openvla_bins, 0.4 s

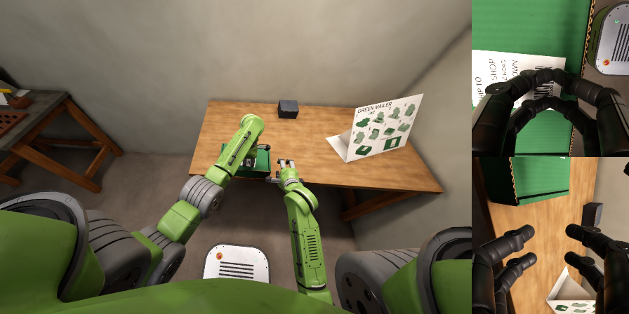R 208 50 708, 7 -34 94, 4 -94 -34, 33, tips 19 -25 146, 18 25 147, -18 25 147, -18 -25 147. L 62 26 796, 2 56 83, -8 82 -56, 0, tips 18 7 145, 18 -4 144, -18 -6 144, -18 6 144. Base. Camera 764, 0 -56 -83

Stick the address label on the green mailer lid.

128 128 128 128 128 128 68 128 128 128 128 128 128 128 128 128 128 128 128 92 107 107 135 135 124 35 128 147 136 128 101 140 128 102 140 128 154 140 128 128 128
